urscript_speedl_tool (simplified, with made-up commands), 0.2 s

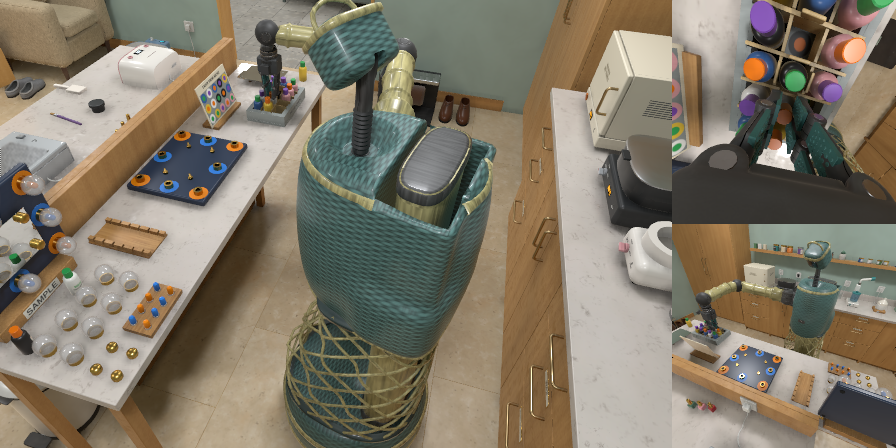R -230 916 1660, 0 100 0, 96 0 -29, 17. Base. Camera 1015, 2 70 71, 100 -2 0

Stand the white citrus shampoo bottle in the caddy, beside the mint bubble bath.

speedl(in_tool([0.001, 0.002, 0.005, 0.00, 0.00, 0.00]), a=5)
rq_move(229)
set_base([0.000, 0.000, 0.00])
